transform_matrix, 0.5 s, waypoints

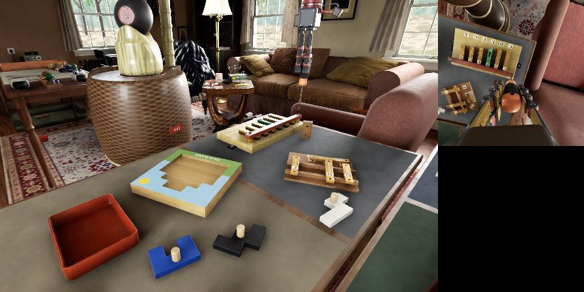R 528 335 234, 0 0 -100, -14 99 0, 34. Camera 850 -544 348, -57 70 -43, 78 63 -1
matrix: -0.991 -0.137 0.002 0.528 -0.137 0.991 0.005 0.335 -0.002 0.004 -1.000 0.234; gripper: 0.034

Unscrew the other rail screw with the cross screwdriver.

matrix: -0.966 -0.258 0.007 0.526 -0.258 0.966 0.011 0.333 -0.009 0.009 -1.000 0.243; gripper: 0.000
